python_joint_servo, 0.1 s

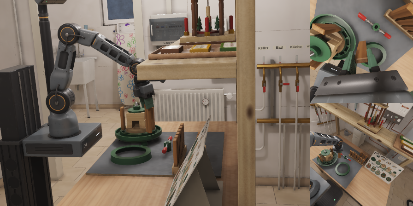R joints -7 8 117 8 46 -41, 460 66 226, 14 11 -98, 68 -74 1, 30. Torso joints 585. Base. Camera 875 -1728 657, -20 95 -22, 98 19 -6
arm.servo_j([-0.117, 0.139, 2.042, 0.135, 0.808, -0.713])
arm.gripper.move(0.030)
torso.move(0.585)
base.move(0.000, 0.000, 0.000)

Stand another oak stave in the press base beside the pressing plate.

arm.servo_j([-0.141, -0.011, 2.206, 0.155, 0.813, -0.816])
arm.gripper.move(0.020)
